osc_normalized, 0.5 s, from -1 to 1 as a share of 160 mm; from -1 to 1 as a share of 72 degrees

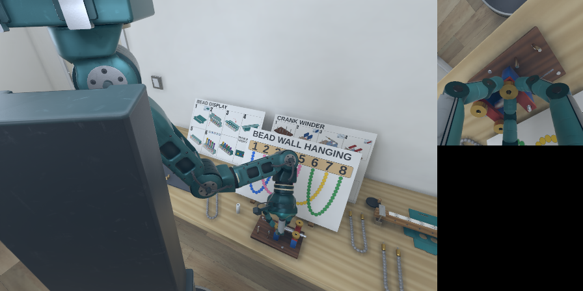R 118 -392 79, -1 0 -100, 98 -22 -1, 20, tips 0 -19 152, 14 8 152, -17 10 152. Base. Camera -343 -175 738, 83 -4 -56, -7 -100 -3

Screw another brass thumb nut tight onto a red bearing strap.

[-0.004, -0.013, 0.004, 0.000, 0.000, 0.222, 0.74, 0.000, -0.053, 0.019, 0.070, 0.035, 0.036, -0.075, 0.040, 0.034, 0.000, 0.000, 0.000]
